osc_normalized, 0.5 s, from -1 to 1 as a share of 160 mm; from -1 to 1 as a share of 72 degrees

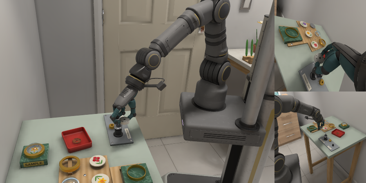R 396 329 915, -3 2 -100, 72 69 0, 17, tips 14 19 90, 14 60 91, 5 37 55. Base. Camera 314 1001 1368, 6 -89 -45, -100 -8 4

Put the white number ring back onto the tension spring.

[0.123, -0.226, -0.069, 0.003, 0.001, 0.164, 0.95, 0.000, 0.000, 0.000, 0.000, 0.000, 0.000, 0.000, 0.000, 0.000, 0.000, 0.000, 0.000]
